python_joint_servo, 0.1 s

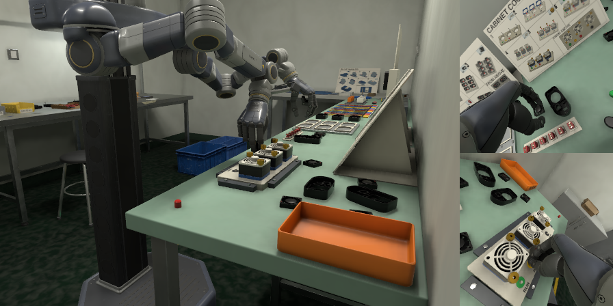R joints -17 100 -116 69 98 -104 162, 432 29 40, 0 1 -100, 15 -99 -1, 0, tips 16 48 123, 25 49 124, 6 45 123, -10 41 60, -21 40 54. L joints 88 70 -71 106 67 -76 10, 452 405 99, 0 0 -100, -100 0 0, 24, tips 15 -27 124, 23 -66 125, 6 -67 126, -10 -40 66, -22 -39 59. Torso joints 477. Base. Camera 774 -792 267, -45 85 -26, 88 47 0
right.servo_j([-0.289, 1.745, -2.030, 1.200, 1.713, -1.824, 2.824])
right.gripper.move(0.000)
right.move_thumb(0.016, 0.048, 0.123)
right.move_index(0.025, 0.049, 0.124)
right.move_middle(0.006, 0.045, 0.123)
right.move_ring(-0.010, 0.041, 0.060)
right.move_little(-0.021, 0.040, 0.054)
left.servo_j([1.530, 1.216, -1.243, 1.843, 1.169, -1.330, 0.181])
left.gripper.move(0.024)
left.move_thumb(0.015, -0.027, 0.124)
left.move_index(0.023, -0.066, 0.125)
left.move_middle(0.006, -0.067, 0.126)
left.move_ring(-0.010, -0.040, 0.066)
left.move_little(-0.022, -0.039, 0.059)
torso.move(0.477)
base.move(0.000, 0.000, 0.000)

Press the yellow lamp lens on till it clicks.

right.servo_j([-0.285, 1.728, -2.043, 1.199, 1.707, -1.812, 2.822])
right.move_thumb(0.019, 0.076, 0.108)
right.move_index(0.020, 0.039, 0.119)
right.move_middle(0.005, 0.034, 0.116)
right.move_ring(-0.010, 0.042, 0.057)
right.move_little(-0.021, 0.040, 0.052)
left.servo_j([1.525, 1.220, -1.241, 1.841, 1.170, -1.332, 0.184])
left.move_thumb(0.016, -0.028, 0.124)
left.move_ring(-0.010, -0.040, 0.065)
left.move_little(-0.021, -0.039, 0.059)
torso.move(0.476)
base.move(0.000, 0.000, -0.001)
